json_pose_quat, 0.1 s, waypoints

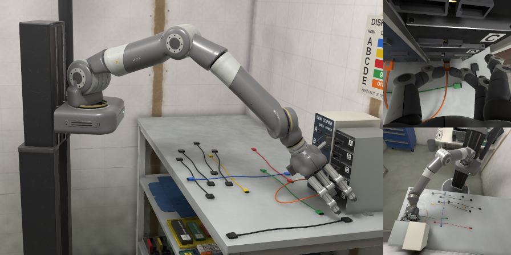R 861 -264 53, 60 6 -79, 22 -97 9, 7, tips 0 -17 158, 30 94 176, 0 14 161, -30 95 176. Base. Camera 432 -1663 613, 0 97 -26, 100 1 5
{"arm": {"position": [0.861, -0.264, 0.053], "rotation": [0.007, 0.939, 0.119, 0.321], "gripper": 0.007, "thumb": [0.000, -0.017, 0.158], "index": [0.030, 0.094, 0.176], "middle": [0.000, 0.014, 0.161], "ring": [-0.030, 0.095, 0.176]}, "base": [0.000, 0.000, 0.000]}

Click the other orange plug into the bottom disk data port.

{"arm": {"position": [0.863, -0.264, 0.053], "rotation": [0.012, 0.939, 0.121, 0.323], "gripper": 0.000, "thumb": [0.000, -0.007, 0.152], "index": [0.030, 0.096, 0.176], "middle": [0.000, -0.001, 0.153]}, "base": [0.000, 0.000, 0.001]}
